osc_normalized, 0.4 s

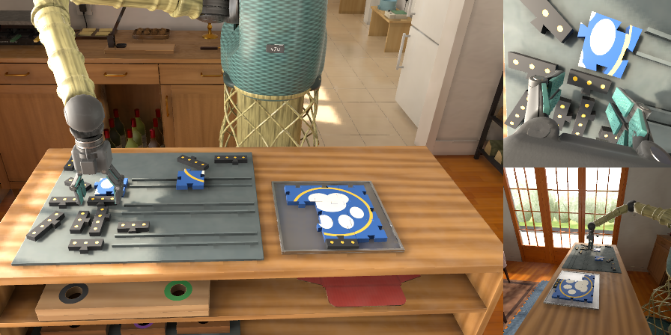R 764 -445 45, 0 0 -100, -9 100 0, 82. Base. Camera 1680 -42 725, -85 -1 -53, -3 100 2

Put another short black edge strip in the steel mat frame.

[-0.006, 0.002, -0.077, 0.000, 0.000, 0.000, -0.47, 0.000, 0.000, 0.000]
